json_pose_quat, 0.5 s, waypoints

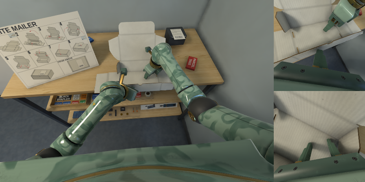R 565 -118 837, 20 15 -97, 62 -78 1, 50. L 447 -8 875, 54 -37 -76, -56 -83 0, 0. Base. Camera 116 -5 1406, 51 -4 -86, -8 -100 0
{"right": {"position": [0.565, -0.118, 0.837], "rotation": [0.039, -0.936, -0.327, -0.121], "gripper": 0.050}, "left": {"position": [0.447, -0.008, 0.875], "rotation": [0.102, 0.896, -0.277, 0.331], "gripper": 0.000}, "base": [0.000, 0.000, 0.000]}

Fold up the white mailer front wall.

{"right": {"position": [0.562, -0.118, 0.828], "rotation": [0.038, -0.936, -0.331, -0.115]}, "left": {"position": [0.475, -0.008, 0.871], "rotation": [0.082, 0.916, -0.285, 0.270]}}
